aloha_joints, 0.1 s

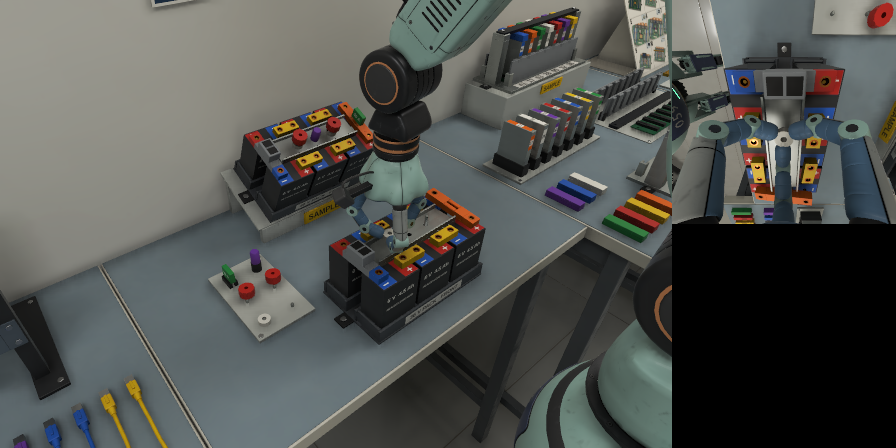R joints -3 9 129 -1 35 38, 345 19 123, 0 -1 -100, 83 -56 0, 15, tips 0 -16 132, 14 6 132, -14 7 131. Torso joints 289. Base. Camera -11 444 584, 59 -52 -62, -67 -74 -1
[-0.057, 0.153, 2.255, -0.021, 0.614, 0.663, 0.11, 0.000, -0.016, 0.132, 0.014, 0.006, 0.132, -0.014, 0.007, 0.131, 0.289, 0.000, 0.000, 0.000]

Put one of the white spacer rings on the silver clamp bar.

[-0.057, 0.146, 2.253, -0.020, 0.621, 0.661, 0.00, 0.000, -0.013, 0.131, 0.010, 0.004, 0.130, -0.010, 0.005, 0.130, 0.289, 0.000, 0.000, 0.000]
